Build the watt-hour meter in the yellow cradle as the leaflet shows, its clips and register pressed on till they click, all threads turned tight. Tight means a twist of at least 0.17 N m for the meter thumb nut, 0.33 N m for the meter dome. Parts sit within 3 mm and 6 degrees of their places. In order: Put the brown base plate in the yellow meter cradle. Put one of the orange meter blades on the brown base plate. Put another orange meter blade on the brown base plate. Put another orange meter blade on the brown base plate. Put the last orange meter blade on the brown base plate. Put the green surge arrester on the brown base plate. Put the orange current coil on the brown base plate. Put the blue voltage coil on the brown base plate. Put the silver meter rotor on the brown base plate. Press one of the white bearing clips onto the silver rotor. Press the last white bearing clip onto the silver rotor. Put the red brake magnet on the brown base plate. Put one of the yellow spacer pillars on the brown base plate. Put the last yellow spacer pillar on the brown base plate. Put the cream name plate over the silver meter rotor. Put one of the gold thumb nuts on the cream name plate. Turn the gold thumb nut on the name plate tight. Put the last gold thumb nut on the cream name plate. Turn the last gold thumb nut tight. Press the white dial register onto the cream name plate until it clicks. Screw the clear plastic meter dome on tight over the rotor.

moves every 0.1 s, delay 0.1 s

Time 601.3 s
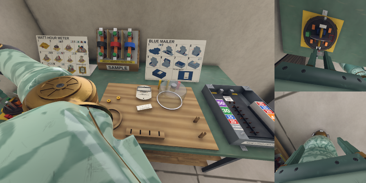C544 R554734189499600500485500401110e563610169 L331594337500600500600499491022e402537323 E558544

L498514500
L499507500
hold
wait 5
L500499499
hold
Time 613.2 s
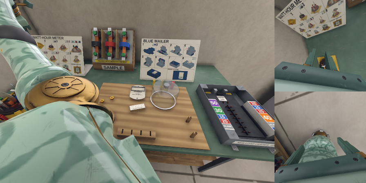C544 R554734188499600500485500401110e563610168 L353545400471591531574542447031e409527331 E558544

L529528507492507494500e502504504
L526528503492506493500e503504503
L523527499492504493500e502504503
L521526497492503493500e502503503
L518524495492503493500e503503502
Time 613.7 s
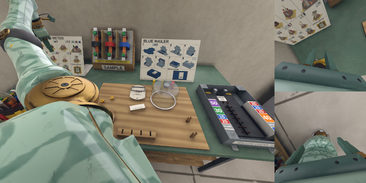C544 R554734188499600500485500401110e562610168 L371563405486597518570523432031e410530333 E558544

L516522494493502494500e501503502
L513519493493501495500e502503500
L511516493494500496500e501502502
L509513494495500496500e502502501
L507510495496500497500e502502502
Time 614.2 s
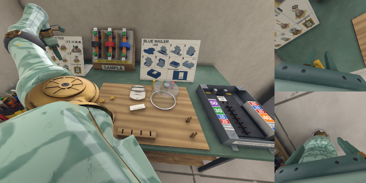C544 R554734188499600500485500401110e562610168 L379575402496600505569506428031e411531334 E558544

L505508496497500497500e501501500
Re500500500 L503505497e500501500
hold
hold
hold
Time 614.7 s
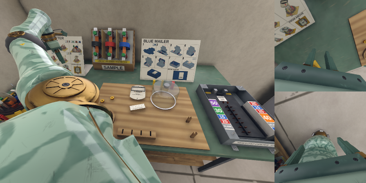C544 R554734188499600500485500401110e563610168 L381579400500600500569500428031e411532334 E558544

hold
hold
L510500499500502500500
L522501499500504500500
L537502497500506500500
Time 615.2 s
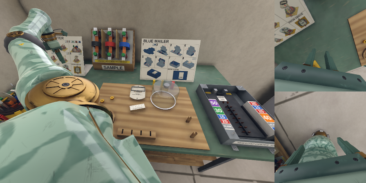C544 R554734188499600500485500401110e562610168 L383579400500600500568500427031e410532333 E558544

L551503496500508500503
L560504495500510499500
L564504495500510499500
L565504495499510499500
L565504495499511499500e506501509
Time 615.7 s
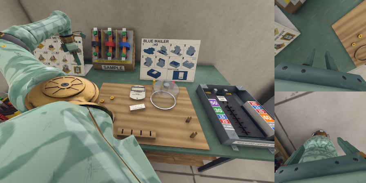C544 R554734188499600500485500401110e562610168 L411581398499600501556501417034e404530326 E558544

L565505496500511499500e509503513
L565505496500511499503e512503516
L565504496500511500500e516503519
L565504496500511500500e520504522
L564505495499511499500e523509524
